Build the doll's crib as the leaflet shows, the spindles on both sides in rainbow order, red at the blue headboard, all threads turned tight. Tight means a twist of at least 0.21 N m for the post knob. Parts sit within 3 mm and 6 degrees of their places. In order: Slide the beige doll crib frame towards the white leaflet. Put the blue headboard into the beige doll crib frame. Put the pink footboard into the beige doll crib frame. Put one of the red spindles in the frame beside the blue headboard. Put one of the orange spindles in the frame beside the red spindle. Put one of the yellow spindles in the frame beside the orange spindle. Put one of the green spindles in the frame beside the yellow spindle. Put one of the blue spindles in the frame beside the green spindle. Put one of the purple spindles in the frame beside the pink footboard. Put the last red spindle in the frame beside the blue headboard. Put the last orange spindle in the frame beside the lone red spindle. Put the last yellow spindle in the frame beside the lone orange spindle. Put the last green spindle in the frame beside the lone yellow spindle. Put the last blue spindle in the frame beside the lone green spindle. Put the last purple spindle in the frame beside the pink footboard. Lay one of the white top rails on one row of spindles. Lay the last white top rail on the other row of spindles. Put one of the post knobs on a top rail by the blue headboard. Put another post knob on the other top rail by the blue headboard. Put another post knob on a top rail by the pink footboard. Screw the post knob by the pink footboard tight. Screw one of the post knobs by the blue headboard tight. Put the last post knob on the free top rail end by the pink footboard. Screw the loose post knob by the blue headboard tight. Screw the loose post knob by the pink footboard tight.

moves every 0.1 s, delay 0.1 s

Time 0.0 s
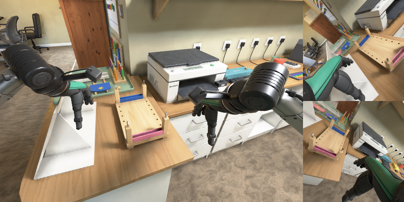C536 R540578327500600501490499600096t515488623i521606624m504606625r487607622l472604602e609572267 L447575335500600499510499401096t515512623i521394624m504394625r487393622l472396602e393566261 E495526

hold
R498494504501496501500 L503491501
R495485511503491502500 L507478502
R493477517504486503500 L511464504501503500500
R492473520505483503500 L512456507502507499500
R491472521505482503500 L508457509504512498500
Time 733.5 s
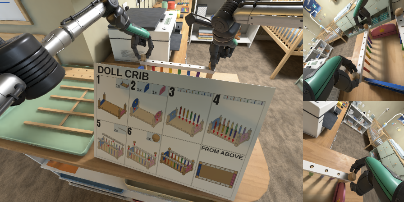C546 R557575372500600499543501590033t509523623i525570625m506572625r490540558l478541552e589518274 L488575391501600500407500464021t515471624i524437625m506435625r490457556l478458551e441535306 E511534

R502500499501455501500t504500501l501498503e526512486
R501500499501471501500r500501504l501499503
R500499500501488501500t501500500
Rt501500500l500500502
Rr500500502l500500502
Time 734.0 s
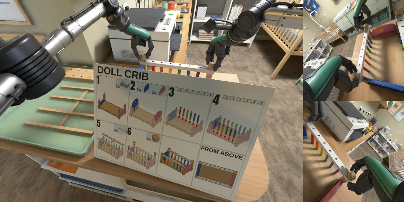C546 R557576372500600500494500600033t514523624i524571625m506571625r490541565l479539558e596521271 L488576391500600500407500464021t515471624i524437625m506435625r490457556l478458551e441535307 E511534

Li498505498m501505498
R500500500500499500500 Lt500496499i499502499m500502499
L500501500500499500500t500499500i501500500m499500500
R500499499500498500500 Lt500501500i501499500m499499500
R500499499 L500500500500498500500t500501500i500498500m500498500
R500500500500498500500 L500500500500498500500t500502500i500497500m500498500
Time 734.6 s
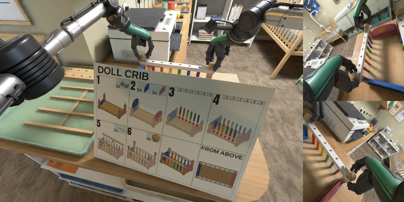C546 R557576372500600500492500600033t515523624i524571625m506571625r490541566l479539559e596522271 L488576391500600500407500464023t515473624i524436625m505434625r490457556l478458551e440535306 E511534

L500499500500498500500t500503500i500497500m500497500
R500499500500492500500 L500499500500490500500t500503500i500497500m500497500
R500499499500480500500 L500498501500475500500i500496500r500502504l500500503e467499495
R501499499500469501500 L499499501500463499500m501499500r500501504l500501503
R500500499500464501500 L501499500501456498500r500502507l501502506
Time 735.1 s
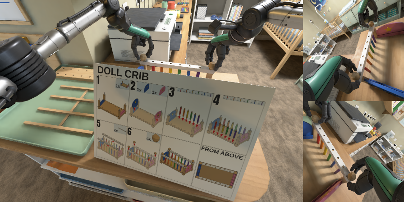C546 R557576371500600499474501596033t515523624i524571625m506571625r490541566l479539559e597525271 L488576391499600499418499443031t515476624i524431625m506430625r490458558l478459553e429535305 E511534

R500500500500461501500 L502499500500452498500l500501503
R500500500501461501500 L502499500500452499500r499500503l500500503e497483498
R501500501501462501500 L502498501500453499500r500500502l500500502
R501499501501465500500 L501498501500457499500r500500502
R499500499500476500500 L501499500500471500500
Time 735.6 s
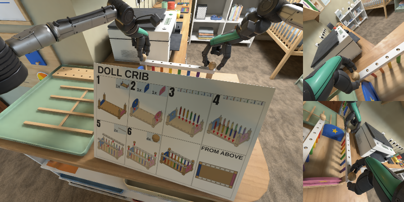C546 R557576372499600500417500556033t515523624i524571625m506571625r490541566l479539559e585533278 L488576392501600500492500400032t515477624i524430625m506430625r490460565l478460558e428529304 E511534

L500500500500487500500r500500501l500501501
L500499500
Ll501500501
hold
hold
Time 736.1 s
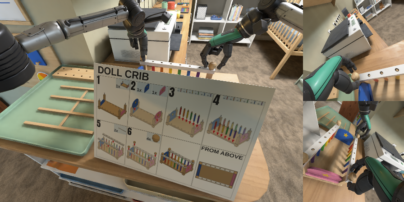C546 R557576372499600499413500549033t515523624i524571625m506571625r490541566l479539559e581533280 L488576392501600500503500400032t515477624i524430625m506430625r490460566l479461559e430528305 E511534

Rt500502500i500497500m500499501 Lt500499500i500501500m500502500
R500500500500501500500t500505500i500494500m500496501 L500500500499501500500t500493500i500507500m500508500
R500499500500502500500m500495500 Lt500497500i500503500m500502500
Rt500504500i500495500m500494500 L500499499500502500500t501490498i499503499m500503498r500500499l500500499
R501500500500502500500t500504500m500495500 Lt502477493i498508498m499508496r500500497l500500497
R501500500t501510497i499494498m500495498r500500499l500501499 L499500500500502500500t504465485i498515495m499515493
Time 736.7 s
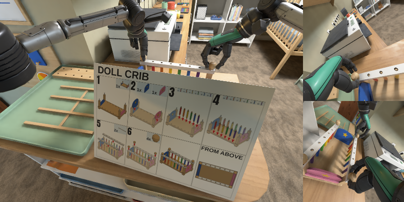C546 R557576372500600499413500550024t515527624i524565626m507566626r490541566l479539559e582533280 L489576392501600500501500400023t515472624i524435624m506434624r490459565l479461559e430529305 E511534

R501500500500499500500t502522493i498489496m499490495r500500497l500500498 Lt504465484i498514495m499516493r500500497l501500497
R500500500500497500500t503523492i498488496m499488494l501500497 Lt504464483i498515494m499518492r500500497
Rt502520493i498489496m499489495r500500497l501501497 Ll500500498
Rt501512496i498493498m500493497r500500497l501501497 Li498515495r500500497l500500498
Rr500500497 Lt503465483l500500498
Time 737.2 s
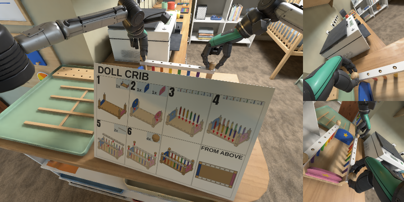C546 R557576372499600499413500549020t515530624i524563625m506566625r490541562l479540556e581533280 L489577391501600499500499400018t516469623i523438624m504436624r490460561l479460555e430529305 E511534

Rr500500497l500500498 Lt502465483r500499497l500499498
Rr500500497l500500498
Lt501481494i499507498m501509497r500500499
Rt501514497r500501498l500501498 L499499502500499500500t501500500i500499500m500501500r500501501l500501501
Rt501514496 L499499502500498500500t500501500m500499500
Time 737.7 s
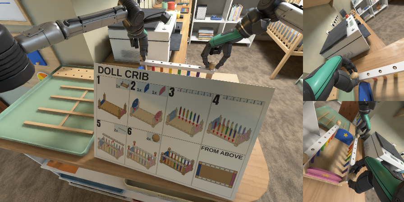C546 R557576372499600499413500549021t515529624i524564625m506566625r490541558l479540553e581533280 L489576392501600499500499400019t517470624i524438624m504435624r491459558l479459553e430529305 E511534

Rr500501498 Lt500501500i500498500m500498500r500500501
Rt501516495i499491497m500492497r499501499l500501499 L500500500501498500500t500500499i500498500m500498500
Rt501518494r499501499 L500500500500498500500t500501499i500497500m500497500
Rt501519494i498490497m500491497r499501499 Lt499504499i500496500m500496500r500500502l500500502
Rr500501499 L500500500t498504501i500495501m501497501r500500504
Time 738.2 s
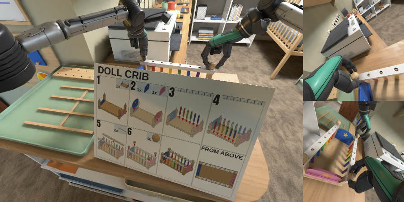C546 R557576372499600499413500549020t515529624i524563625m506566625r490542556l478542551e581533280 L488576392501600500503500400026t517474623i524435624m504432624r491460559l478461554e430529305 E511534

L499500499m502498501
Ri499490497 Lt499500501i500497501r499500504l500500502
L499499499
Lr500500502
Lr500500502l501500502
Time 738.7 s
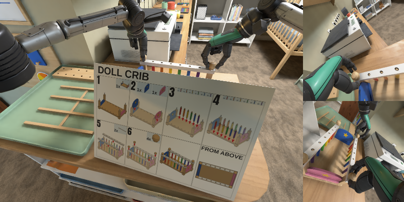C546 R557576372499600499413500549020t515529624i524563625m507566625r490543556l478542551e581533280 L488576392501600499503499400033t515477625i524429625m506430625r490460566l479461558e430529305 E511534

Rt501517495i498491498 L500500500r500500501
Rm499492497
Ri498492497 Ll500500501
Rt501516495
Rt501515495i498493497m500493497 Lt500494500i500505500m500505500
Lm500510500
Rt501517494i499491497m500492497 L500500500501501500500t500495500i500506500m500505500
Rt501520493i499490497m500491496 L500500500501502500500t500500499i500506500m501500500
Rt501522493i498489497m500490496 L500500500500502500500t500498499i500501499m500502499
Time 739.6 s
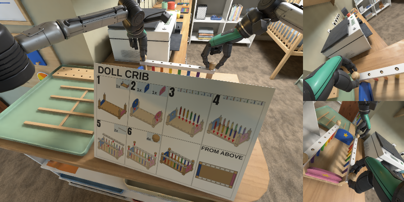C546 R557576372499600499413500549020t515529624i524563625m506566625r490543556l478542551e581533280 L488576392501600500502500400023t515474625i524436626m506435626r490460566l479461559e429529305 E511534

Rt501523492i498488497m499488496 L500500500499502500500t501483496i499506498m500509497r500500499l500500499
Rm499489496 Lt502472491i498512496m499514495r500500497l501500497
Rt501521493i498489497 Lt503471489i498513496m499514494
Rt501520494i498491497m500490497 Lm499515494r500500497l501499497
Rt501518494m500491497 Lt502473490m500514494r500500497
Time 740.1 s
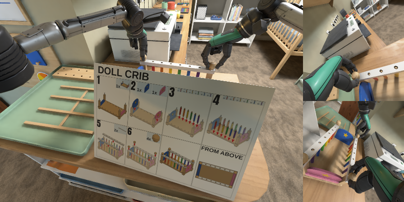C546 R557576372499600499413500549020t515529624i524563625m506565625r490543556l478542551e581533280 L488576392501600499500499400019t515471624i524437625m506436625r490460563l479461556e429529305 E511534

Rt501516495i498492497m500492497 Lt502475491i498512496r500500497l500500498
Rt500515496i498493498m500493498 Lm500513495r500500497l500500498
Rt500514496 Lt502477492i498510497m499512495l500500498
Lt502478493r500499497l500499498
Rt500513496i499493498 Ll500499498
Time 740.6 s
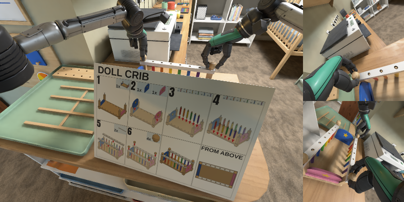C546 R557576372499600499413500549021t515529624i524563625m506565625r490543556l478542551e581533280 L488576392501600500500500400020t515471624i524437625m506436625r490460559l479460553e429529305 E511534

Lt502479493i498509497m500511495
Lr500499499l500499499
Lm500511496
Lr500499499
Li499510497r499499499
hold
L501500501500503500500
L500500501500521501500e490501497
L500500501501540501500t501477492m500512495r500499500
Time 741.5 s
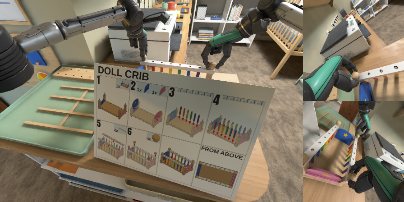C546 R557576372499600499413500549021t515529624i524563625m506565625r490543556l478542551e581533280 L488576392500600499496499400020t516472624i524437625m506437625r490458556l478458551e428529304 E511534

L499501502501549500500t501479493i498509497m500511495
L498501502501548500500t501475491i498511496m500512494
Rt500512497i498494498m500494498 L499501502501534500500t501472490i498512496m499513494
R501500500t500509498i499495499m500495498 L499501502501516500500t500469488i498513495m499514494
Rt500511497i499494498m500494497
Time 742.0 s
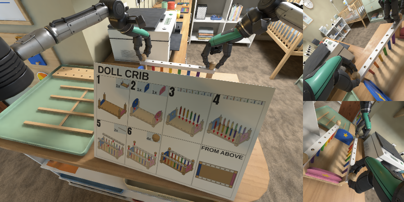C546 R557576372499600499413500549021t514529624i524563625m506566626r490543556l478542551e581533280 L488576392500600500432500427019t517472624i524437625m506438625r490457556l478458551e427534304 E511534

Rt500513496i499493498m500493497
Rt500514496m500492497
Rt501515496i498492498m500491497 Lt499481494i498508498m500508497
L499501502500499500500t500497500i500501500m500501500
Ri498491497 Lt500501500i500499500m500499500
Rt500513496i498492497m500492497 L499501502500498500500t500501500i500499500m500499500
Rt501514496 L499501501500498500500t500501500i500498500m500498500
L500500500500498500500t500501500i500498500m500497500
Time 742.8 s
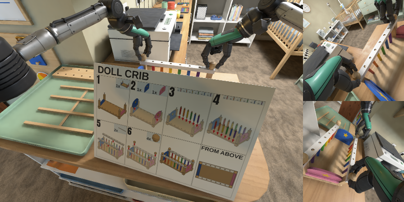C546 R557576371499600499413500549021t514529624i524563625m507566625r490543556l478542551e581533280 L488576392500600500433500426024t518475625i525435625m506436625r490457556l478458551e427534304 E511534

Rt501515496 L501499500500491500500t499504500i500494500m500493500r500501502l500501502
Rt501516495i499491498m499491497 L501499499500475500500t498504499i499495500r500503504l501502503
L501499498499460499500t498502499i499497500r500502506l501502505e496484498
L502499498499451499500t498500500m501499500r500501504l500501504
L502499498500452499500t499499500
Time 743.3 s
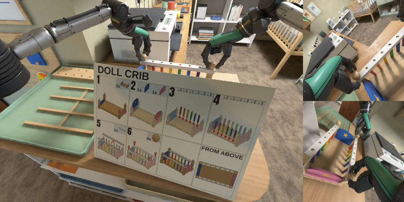C546 R557576371499600499413500549020t515529624i524563626m506566625r490543556l478542551e582533280 L488576392501600499467500406034t516478624i524429625m506430625r490460561l479460555e426529304 E511534

Rt500514496i498492497m500492497 L502499499501468500500r500500502l500500502
Rt500512497i498494498m500493498 Lr500500502
Rt500513496i498493497m500493497 Lr500500502l501500502
Ri499493498 Lr500500502
Lr500500502
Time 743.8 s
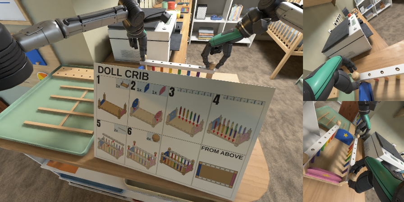C546 R557576371499600499413500549021t514529624i524563625m506566625r490543556l478542551e582533280 L488576392501600500504500400033t515477624i524429625m507430625r490460565l479460558e430528305 E511534

Rt501516495i499492498m500492497 Ll500501501
Rt501517495i498491497m500491497 L501500499
L501500499
Rt501516495 L501500499
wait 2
Lm500501500
Lt500494500i500506500m500505500
L500500500500501500500t500489500i500510500
